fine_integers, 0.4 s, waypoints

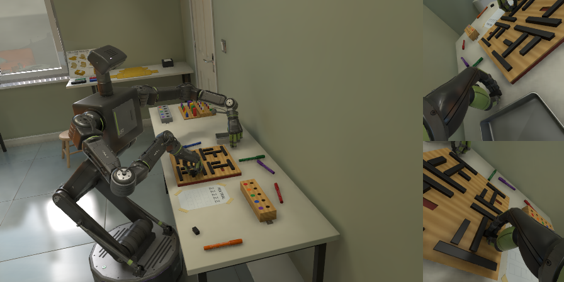R 415 13 35, 1 1 -100, 86 50 2, 10, tips 15 33 124, 23 58 125, 6 59 125, -10 43 56, -22 42 51. L 494 379 18, 1 -2 -100, -42 91 -2, 11, tips 15 -34 124, 24 -60 125, 7 -61 125, -10 -40 65, -21 -39 59. Base. Camera 1034 -1236 832, -35 84 -42, 93 35 -7
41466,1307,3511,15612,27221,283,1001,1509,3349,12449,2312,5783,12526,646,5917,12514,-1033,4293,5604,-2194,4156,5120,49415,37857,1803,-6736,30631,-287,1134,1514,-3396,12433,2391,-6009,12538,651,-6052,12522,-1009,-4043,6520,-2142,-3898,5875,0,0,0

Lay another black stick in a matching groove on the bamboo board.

41477,1291,3404,15612,27229,313,0,1609,3746,12350,2312,5482,12426,646,5716,12414,-1070,4252,5563,-2152,4152,5113,49422,37831,2234,-6737,30634,-287,0,1702,-5168,11753,2268,-5112,12239,544,-5260,12207,-1004,-4039,6058,-1998,-3900,5443,9,-15,2
